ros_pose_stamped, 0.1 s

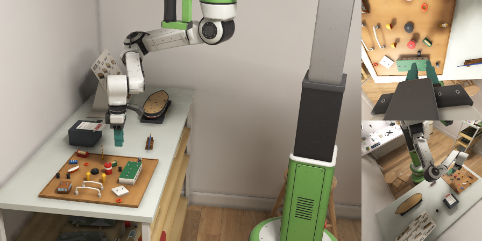R 607 293 971, 0 0 -100, 37 -93 0, 25. Base. Camera -149 1606 1692, 33 -86 -39, -93 -37 2
pose: {position: {x: 0.6075, y: 0.2935, z: 0.9714}, orientation: {x: 0.982, y: 0.191, z: -0.002, w: 0.001}}
gripper: {position: 0.0246}
base: {forward: 0.0000, left: 0.0000, turn_left: 0.000}

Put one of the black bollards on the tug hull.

pose: {position: {x: 0.6057, y: 0.2997, z: 0.9550}, orientation: {x: 0.981, y: 0.195, z: -0.002, w: 0.001}}
